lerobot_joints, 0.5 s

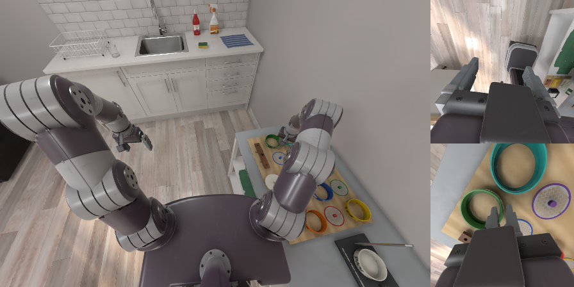R joints 32 49 21 76 0 21 0, 494 -453 63, 18 -11 -98, -52 -85 0, 18. L joints 23 20 6 113 0 41 -23, 389 330 232, 0 0 -100, 0 -100 0, 94. Torso joints 759. Base. Camera 13 -5 803, 55 -3 -83, -6 -100 0
{"right_j1.pos": 31.5, "right_j2.pos": 48.8, "right_j3.pos": 21.1, "right_j4.pos": 76.4, "right_j5.pos": 0.5, "right_j6.pos": 21.4, "right_j7.pos": -0.4, "right_grip.pos": 19, "left_j1.pos": 23.4, "left_j2.pos": 19.9, "left_j3.pos": 6.2, "left_j4.pos": 113.4, "left_j5.pos": 0.0, "left_j6.pos": 40.5, "left_j7.pos": -23.4, "left_grip.pos": 100, "t1.pos": 759.2, "forward.pos": 0.0, "left.pos": 0.0, "turn_left.pos": 0.0}

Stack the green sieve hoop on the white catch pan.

{"right_j1.pos": 31.4, "right_j2.pos": 53.2, "right_j3.pos": 21.6, "right_j4.pos": 73.6, "right_j5.pos": 0.4, "right_j6.pos": 19.4, "right_j7.pos": -0.2, "right_grip.pos": 19, "left_j1.pos": 23.4, "left_j2.pos": 19.9, "left_j3.pos": 6.2, "left_j4.pos": 113.4, "left_j5.pos": 0.0, "left_j6.pos": 40.5, "left_j7.pos": -23.4, "left_grip.pos": 100, "t1.pos": 759.3, "forward.pos": 0.0, "left.pos": 0.0, "turn_left.pos": 0.0}
